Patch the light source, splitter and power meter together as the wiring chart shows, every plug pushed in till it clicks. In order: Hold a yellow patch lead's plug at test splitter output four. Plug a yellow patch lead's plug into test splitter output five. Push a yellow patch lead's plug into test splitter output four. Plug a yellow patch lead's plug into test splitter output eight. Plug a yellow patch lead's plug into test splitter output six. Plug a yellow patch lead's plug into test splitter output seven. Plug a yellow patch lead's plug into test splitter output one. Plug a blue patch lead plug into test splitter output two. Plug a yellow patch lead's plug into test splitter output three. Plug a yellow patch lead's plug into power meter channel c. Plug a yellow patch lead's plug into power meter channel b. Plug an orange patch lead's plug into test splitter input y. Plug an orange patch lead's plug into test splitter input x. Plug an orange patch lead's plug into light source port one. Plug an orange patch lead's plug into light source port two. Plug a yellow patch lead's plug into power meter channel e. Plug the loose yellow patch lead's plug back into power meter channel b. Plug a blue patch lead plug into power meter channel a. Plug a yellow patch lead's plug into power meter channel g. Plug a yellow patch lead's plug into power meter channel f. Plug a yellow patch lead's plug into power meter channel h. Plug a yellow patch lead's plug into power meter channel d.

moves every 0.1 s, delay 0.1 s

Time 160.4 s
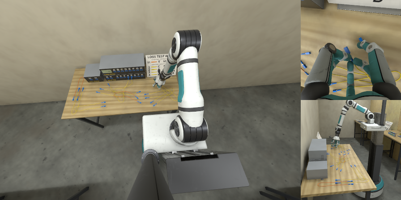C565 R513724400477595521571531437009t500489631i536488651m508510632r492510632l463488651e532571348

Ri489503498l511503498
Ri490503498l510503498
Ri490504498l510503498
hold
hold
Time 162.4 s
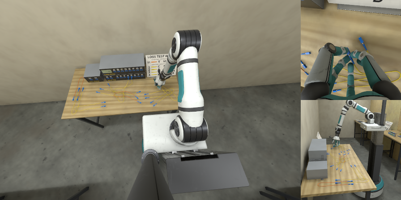C565 R513724400477595521571531437035t500475645i509499646m515521638r485520638l491499646e532571348

hold
hold
hold
Rt500508500m499499500
hold
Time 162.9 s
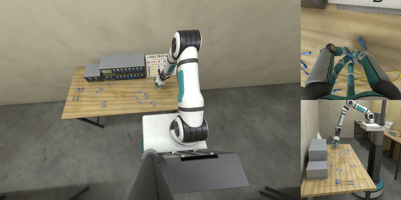C565 R513724400477595520571531437039t500476646i509499646m517523641r483523641l491499646e532571348

Rt500509500
Rt500511499
Rt500512498
Rt500512496
hold
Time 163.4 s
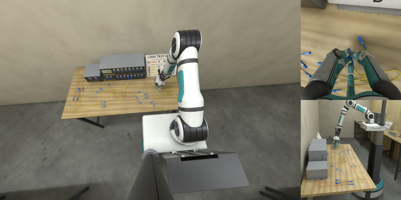C565 R513724400477595521571531437031t500486648i509501646m516522641r483523641l491501646e532571348

hold
hold
R492496497501501498500
R483493496502503495500
R476491495504508492500
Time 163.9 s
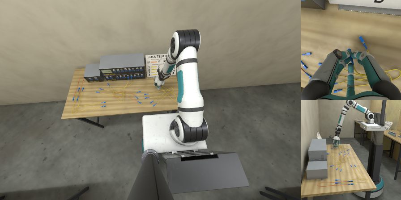C565 R511723400479595522571530436029t500488648i509502646m516522641r483523641l491501646e530570347

R475491494506511490500
R483493493505509492500
R492496496504505496500
R495498498503503499500
R494498498504503500500
